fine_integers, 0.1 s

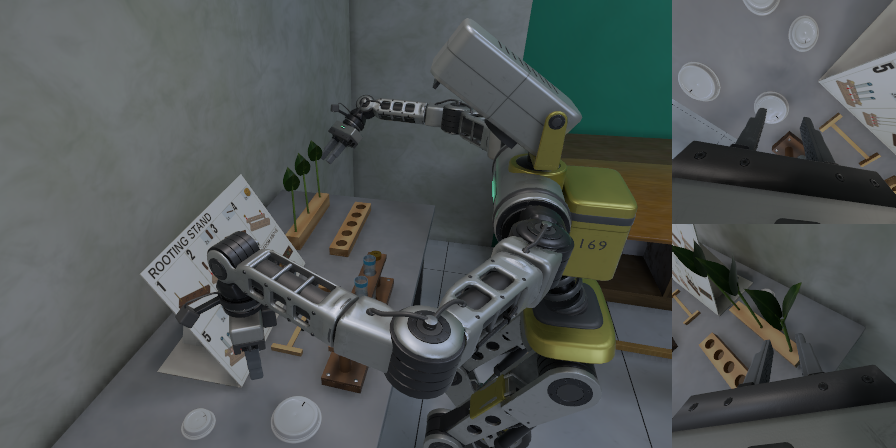R 604 -393 177, 50 59 -64, 76 -65 0, 32. L 474 410 155, 0 0 -100, 49 -87 0, 48. Base. Camera 171 854 722, 27 -81 -52, -96 -29 -4
60351,-39257,17666,-23245,-10713,-10922,3213,47392,41008,15484,30372,7905,24,4816,0,0,0

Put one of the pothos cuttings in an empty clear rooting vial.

60388,-39148,17620,-23252,-10708,-10921,3213,47390,41010,15482,30380,7875,26,4816,17,-4,-1
